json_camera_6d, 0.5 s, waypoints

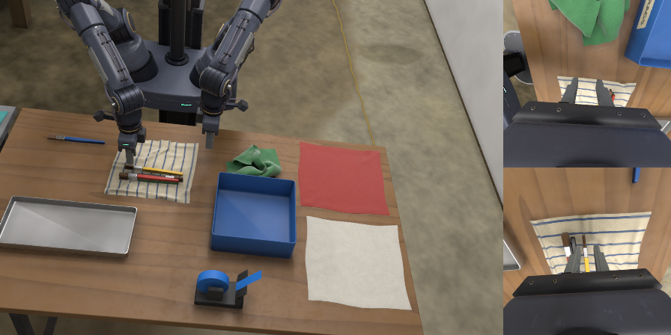R -364 -34 1614, -12 67 73, 4 -73 68, 24. L -127 -84 1622, -12 68 73, -3 73 -68, 34. Base. Camera 1248, 12 -68 -73
{"right": {"position": [-0.364, -0.034, 1.614], "rotation": [-0.992, -0.113, -0.063, 0.040, -0.731, 0.682], "gripper": 0.024}, "left": {"position": [-0.127, -0.084, 1.622], "rotation": [0.992, 0.108, 0.069, -0.032, 0.729, -0.684], "gripper": 0.034}, "base": [0.000, 0.000, 0.000]}

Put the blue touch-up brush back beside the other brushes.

{"right": {"position": [-0.447, -0.075, 1.630], "rotation": [-0.991, -0.115, -0.065, 0.039, -0.728, 0.685], "gripper": 0.028}, "left": {"position": [-0.127, -0.084, 1.622], "rotation": [0.992, 0.108, 0.068, -0.032, 0.729, -0.684], "gripper": 0.034}, "base": [0.000, 0.000, 0.000]}
